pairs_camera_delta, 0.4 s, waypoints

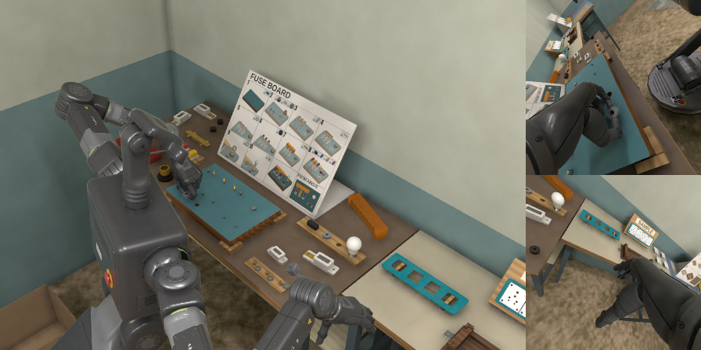R 183 362 1322, -1 79 62, 88 -29 37, 96, tips 15 -12 123, 21 106 124, 4 106 125, -13 107 122, -28 104 102. L -253 71 1899, 0 79 61, -68 -45 58, 10, tips 18 -30 106, 18 -65 108, 6 -44 63, -10 -43 56, -22 -42 51. Base. Camera 1272, 1 -79 -62

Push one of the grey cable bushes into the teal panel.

R: position x=+0 y=+0 z=+0 thumb thumb_x=+0 thumb_y=+0 thumb_z=+0 index index_x=+0 index_y=+0 index_z=+0 middle middle_x=+0 middle_y=+0 middle_z=+0 ring ring_x=+0 ring_y=+0 ring_z=+0 little little_x=+0 little_y=+0 little_z=+0 | L: position x=+0 y=+8 z=+5 grip=-10 thumb thumb_x=+1 thumb_y=-7 thumb_z=-3 index index_x=+1 index_y=+7 index_z=-3 middle middle_x=+0 middle_y=+0 middle_z=+0 ring ring_x=+0 ring_y=+0 ring_z=+0 little little_x=+1 little_y=+1 little_z=+1 | base forward=+0 left=+0 turn_left=+0.0
